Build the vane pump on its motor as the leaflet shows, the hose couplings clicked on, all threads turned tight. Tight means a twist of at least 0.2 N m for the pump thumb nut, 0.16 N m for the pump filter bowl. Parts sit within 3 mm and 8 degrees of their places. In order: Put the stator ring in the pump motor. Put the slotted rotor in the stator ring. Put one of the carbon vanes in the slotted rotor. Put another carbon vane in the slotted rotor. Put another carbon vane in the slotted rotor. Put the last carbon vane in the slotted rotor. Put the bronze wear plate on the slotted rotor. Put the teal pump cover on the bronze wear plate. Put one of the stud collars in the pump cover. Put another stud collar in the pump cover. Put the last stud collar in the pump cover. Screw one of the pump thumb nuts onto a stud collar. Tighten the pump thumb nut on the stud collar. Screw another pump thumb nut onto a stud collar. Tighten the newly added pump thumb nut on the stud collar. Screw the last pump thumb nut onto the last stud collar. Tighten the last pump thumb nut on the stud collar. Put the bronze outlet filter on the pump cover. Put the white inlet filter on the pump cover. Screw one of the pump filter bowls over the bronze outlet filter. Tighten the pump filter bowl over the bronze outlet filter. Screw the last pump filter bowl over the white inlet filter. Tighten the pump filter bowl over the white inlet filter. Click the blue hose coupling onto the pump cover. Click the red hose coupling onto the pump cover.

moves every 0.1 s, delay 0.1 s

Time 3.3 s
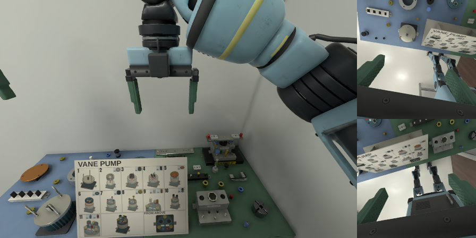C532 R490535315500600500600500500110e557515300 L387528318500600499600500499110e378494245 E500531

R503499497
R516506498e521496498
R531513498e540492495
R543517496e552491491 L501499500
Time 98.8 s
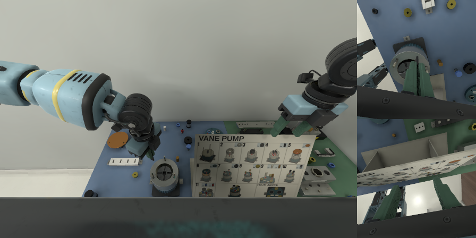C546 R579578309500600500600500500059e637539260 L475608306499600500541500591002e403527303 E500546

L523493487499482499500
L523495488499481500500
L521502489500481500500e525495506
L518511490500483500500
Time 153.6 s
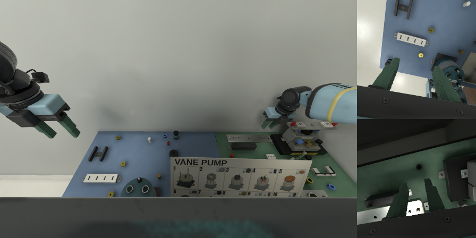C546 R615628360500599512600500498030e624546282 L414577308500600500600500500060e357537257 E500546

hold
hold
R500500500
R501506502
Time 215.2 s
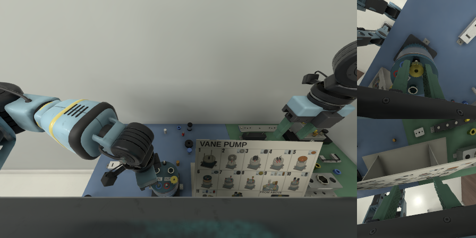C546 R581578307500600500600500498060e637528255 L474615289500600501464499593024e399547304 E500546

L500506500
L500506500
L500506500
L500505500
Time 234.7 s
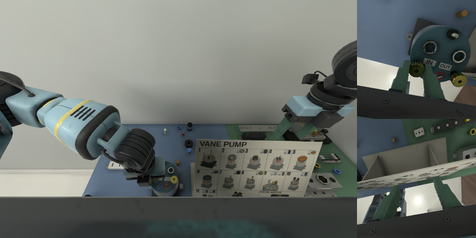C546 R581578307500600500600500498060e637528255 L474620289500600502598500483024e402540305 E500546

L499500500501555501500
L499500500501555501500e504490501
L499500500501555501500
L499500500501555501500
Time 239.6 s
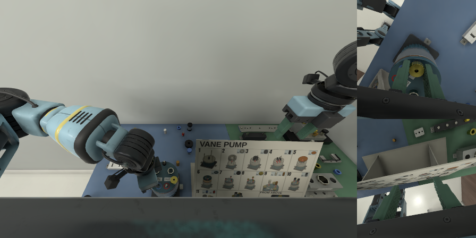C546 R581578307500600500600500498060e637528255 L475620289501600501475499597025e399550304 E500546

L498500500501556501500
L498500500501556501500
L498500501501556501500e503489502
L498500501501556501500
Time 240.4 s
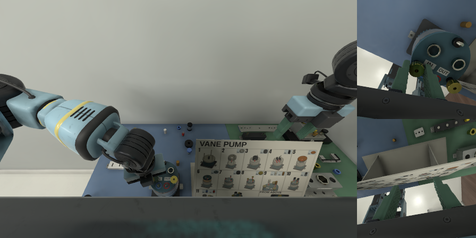C546 R581578307500600500600500498060e637528255 L474620289501600501600499504025e402541305 E500546

L499500501501556501500e504489501
L499500501501556501500
L499500501501555501500
L499500501501555501500e505490501
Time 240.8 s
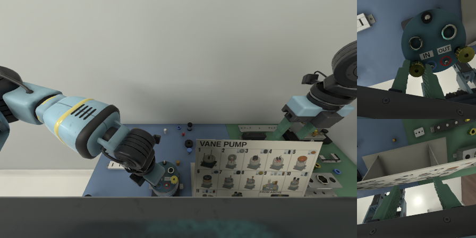C546 R581578307500600500600500498060e637528255 L474620289501600501570500428025e403538305 E500546

L500500501501555501500
L500500501501552501510
L500500501501533500508
L500500500501511500500
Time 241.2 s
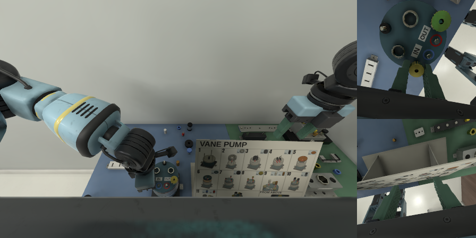C546 R581578307500600500600500498060e637528255 L474620289500600501500501400034e404535305 E500546

hold
hold
hold
L500500500500477500500e500500500
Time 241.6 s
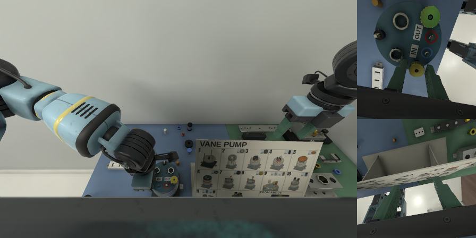C546 R581578307500600500600500498060e637528255 L474620289500600501496501400033e405534306 E500546

L500500500500454500500
L500500500500446499500
L499500500499445499500
L499500500499444499500e497507500
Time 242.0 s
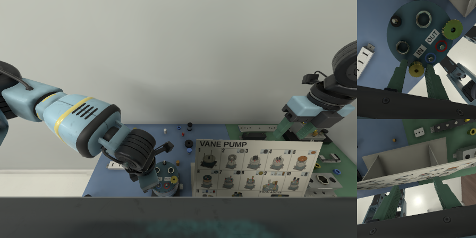C546 R581578307500600500600500498060e637528255 L474620289500600502557501418033e403538305 E500546

L500500500500445500500
L500500500500445500500
L500500500499445499500
L500501500499445499500e496508498
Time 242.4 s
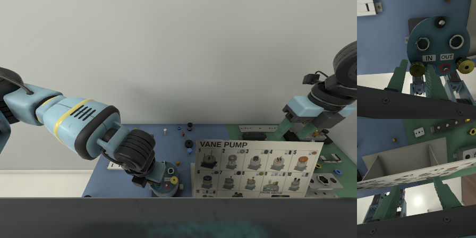C546 R581578307500600500600500498060e637528254 L474620289500600502599500488033e402541305 E500546

L500500501500445499500
L500500500500445500500
L500501499499444500500
L500500500500445499500e497508499
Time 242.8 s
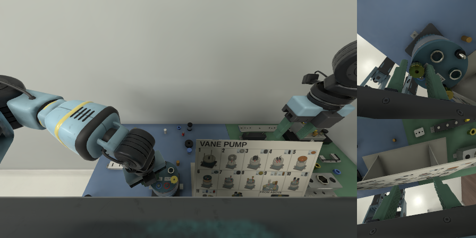C546 R581578307500600500600500498060e637528255 L474620289500600501575499566033e401546305 E500546

L500500501500445499500
L499500500500445499500
L500500500500445500500e498509499
L500500499499445500500
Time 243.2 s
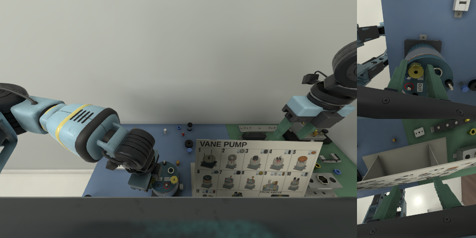C546 R581578307500600500600500498060e637528255 L474620289500600502512498599033e400549304 E500546

L500500500500445499500
L500501500500445499500e498509499
L500500500500445499500
L500500500499445500500
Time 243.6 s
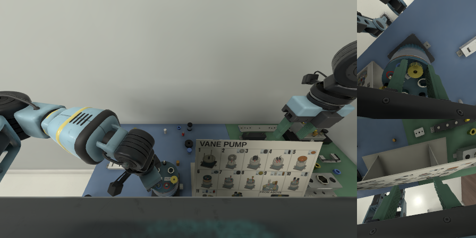C546 R581578307500600500600500498060e637528255 L474620289500600502427499568033e399554303 E500546

L500500500499448500500
L500500500500468500500
L500500500500489500500e500498500
L500500500500498500500
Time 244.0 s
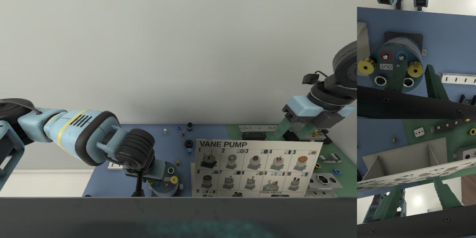C546 R581578307500600500600500498060e637528255 L474620289500600502401500515033e398556303 E500546

L500500500500500500486
hold
hold
hold
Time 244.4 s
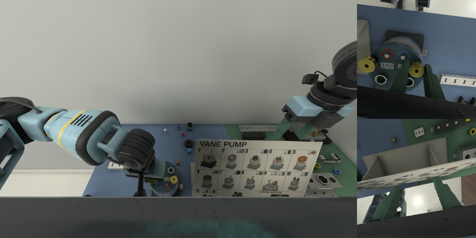C546 R581578307500600500600500498060e637528255 L474620289500600501401500515025e398556303 E500546

L498500500500504500500
L498500500500523501494
L498500500501543501500
L498500500501552501500e501489502
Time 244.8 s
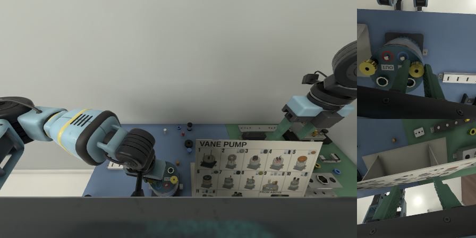C546 R581578307500600500600500498060e637528255 L475620289500600501407500537024e398555303 E500546

L498500500500554501500
L498500500500554501500
L498500500501554501500e502489502
L498500500501554501500
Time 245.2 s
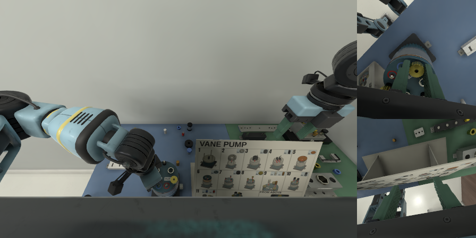C546 R581578307500600500600500498060e637528255 L474620289501600501453499588024e399552304 E500546

L498500500501554501500
L498500500501554501500e504488502
L498500500501555501500
L498500501501555501500
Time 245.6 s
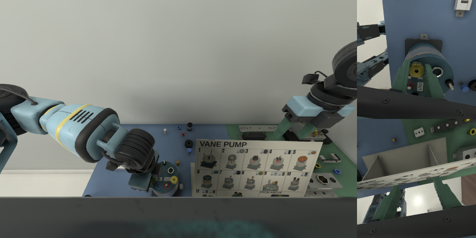C546 R581578307500600500600500498060e637528255 L474620289501600501541499591024e400546305 E500546

L498500501502554501500e504489501
L499500501502554501500
L499500501501554501500
L499500501501554501500
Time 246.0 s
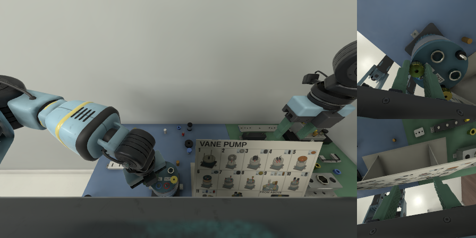C546 R581578307500600500600500498060e637528255 L474620289500600501594499533024e402543305 E500546

L499500501501554501500e503489501
L499500501501554501500
L499500501501554501500
L499500501501554501500e504489501
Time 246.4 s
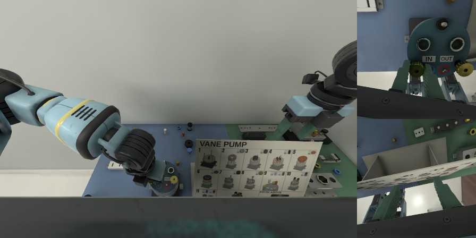C546 R581578307500600500600500498060e637528255 L474620289500600501593500464024e403540305 E500546

L499500500501551501500
L499500500501540501500
L499500501500528501500
L500500501500522501500
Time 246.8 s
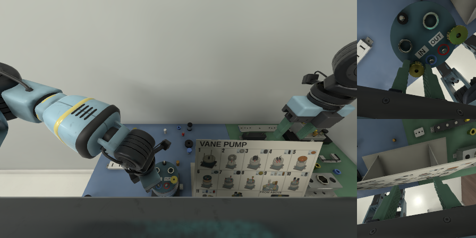C546 R581578307500600500600500498060e637528255 L474620289500600501543501409024e404536306 E500546

L500500501501519500500
L500500501501512500500
hold
L500500501500501500500
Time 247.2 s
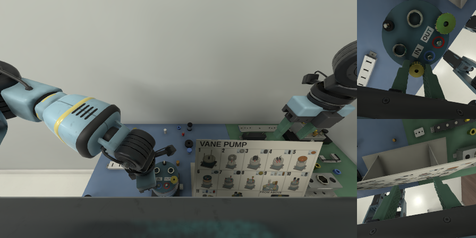C546 R581578307500600500600500498060e637528255 L474620289500600502522501402024e404536306 E500546

hold
hold
L500500500500501500510
L500500500500501500509
L500500500500500500500
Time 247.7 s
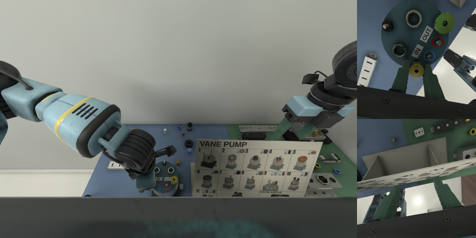C546 R581578307500600500600500498060e637528255 L474620289500600501521501402031e404536306 E500546

hold
L500500500500496500500e501497500
L500500500500477500500
L500500500500457500500
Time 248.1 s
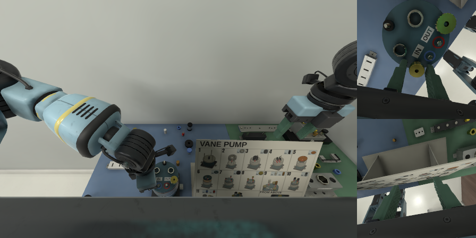C546 R581578307500600500600500498060e637528255 L474620289500600502528502404033e405535306 E500546

L499500500499447499500
L499500500499445499500e495507499
L500500500500445500500
L500500500500449500500
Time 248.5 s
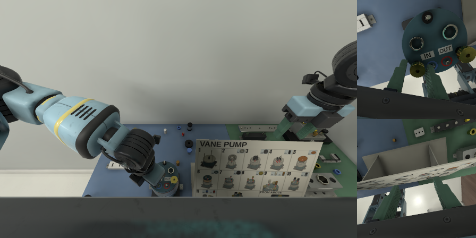C546 R581578307500600500600500498060e638528255 L474620289500600502592501462033e403539305 E500546

L500500500500469499500
L500500500500489499500
L500500500500498500500
L500500500500500500485
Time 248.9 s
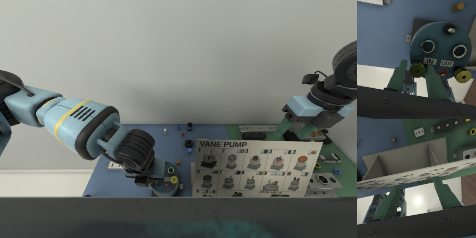C546 R581578307500600500600500498060e638528255 L474620289500600502599500489033e402541305 E500546

hold
hold
hold
L499500500500502501500
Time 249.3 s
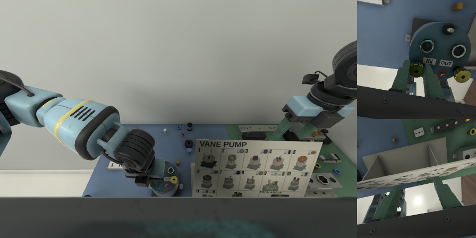C546 R581578307500600500600500498060e637528255 L474620289501600502599500489025e402541305 E500546

L499500500500512501500
L499500500500522500500
L499500500500527500500
L499500500500528501500e503493501
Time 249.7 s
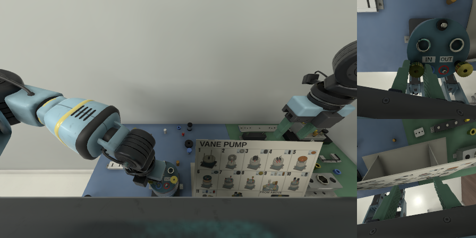C546 R581578307500600500600500498060e637528255 L474620289501600502595500469025e402540305 E500546

L499500500500528501500
L499500499500526500500
L499500500500517500500
L499500500
